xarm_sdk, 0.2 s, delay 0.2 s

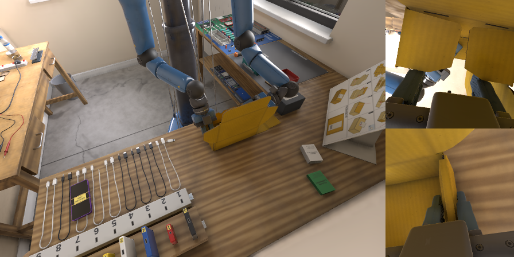R 467 -95 35, 54 4 -84, 0 -100 -5, 24. L 448 96 79, -3 -95 -30, 100 -3 0, 72. Base. Camera 882 -307 688, -59 19 -78, 39 92 -6
right.set_servo_cartesian([467.0, -94.6, 34.6, -176.3, -32.4, -2.2])
right.set_gripper_position(214)
left.set_servo_cartesian([448.4, 96.0, 79.2, -179.9, 72.3, 88.4])
left.set_gripper_position(651)
base.move(0.0, 0.0, 0.0)

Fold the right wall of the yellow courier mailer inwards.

right.set_servo_cartesian([467.3, -105.7, 34.2, -180.1, -32.0, -1.7])
right.set_gripper_position(91)
left.set_servo_cartesian([448.0, 95.9, 74.7, -179.9, 72.2, 88.4])
left.set_gripper_position(655)
base.move(0.1, 0.1, 0.0)
